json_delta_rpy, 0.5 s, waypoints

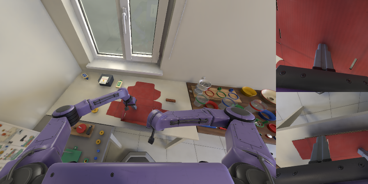R 317 -102 112, 15 -6 -99, 18 98 -3, 0. L 513 24 16, -7 -41 -91, 18 89 -41, 0. Base. Head 0 52. Camera 123 0 725, 62 0 -78, 0 -100 0

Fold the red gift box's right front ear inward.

{"right": {"position": {"x": 8.5, "y": -38.8, "z": -92.5}, "rotation": {"roll": -4.5, "pitch": -5.5, "yaw": -0.4}}, "left": {"position": {"x": -0.6, "y": 0.6, "z": -8.6}, "rotation": {"roll": 0.4, "pitch": 0.3, "yaw": 0.1}}, "head": {"pan": 0.1, "tilt": 0.0}}
